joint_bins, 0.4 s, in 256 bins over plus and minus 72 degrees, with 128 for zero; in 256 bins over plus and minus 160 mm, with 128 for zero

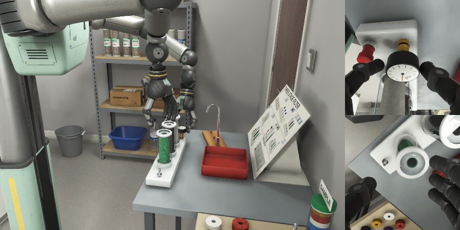R joints 100 20 -108 121 -71 -3 147, 402 -50 1074, 4 3 -100, 74 67 4, 65, tips 0 -42 145, 23 40 147, 0 40 146, -23 40 147. L joints 75 44 -104 88 -59 9 -70, 495 200 933, -14 -31 -94, 92 -39 0, 43, tips 0 31 145, 23 -83 143, 0 -30 146, -23 -85 143. Torso joints 910. Base. Camera 414 -976 1429, 3 94 -34, 100 -3 0

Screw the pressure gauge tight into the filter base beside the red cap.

128 128 128 128 128 128 128 130 128 128 128 128 128 128 128 128 128 128 128 128 118 140 138 144 139 108 175 91 128 128 128 128 114 118 128 128 128 128 115 118 128 128 128 128
